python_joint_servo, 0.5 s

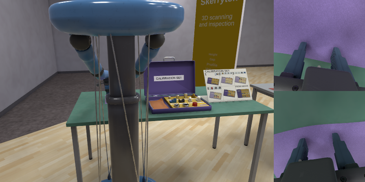R joints -11 46 33 0 -80 99, 663 -102 19, 0 0 -100, -100 -3 0, 49. L joints -12 45 35 0 -81 -76, 658 91 19, 0 0 -100, -100 -3 0, 49. Torso joints 696. Base. Camera -1087 59 594, 95 -13 -29, -14 -99 -1
right.servo_j([-0.192, 0.810, 0.580, 0.001, -1.388, 1.734])
right.gripper.move(0.049)
left.servo_j([-0.213, 0.793, 0.612, -0.001, -1.407, -1.332])
left.gripper.move(0.049)
torso.move(0.696)
base.move(0.000, 0.000, 0.000)

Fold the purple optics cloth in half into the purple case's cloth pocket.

right.servo_j([-0.192, 0.839, 0.496, 0.001, -1.334, 1.734])
left.servo_j([-0.213, 0.813, 0.551, -0.001, -1.366, -1.332])
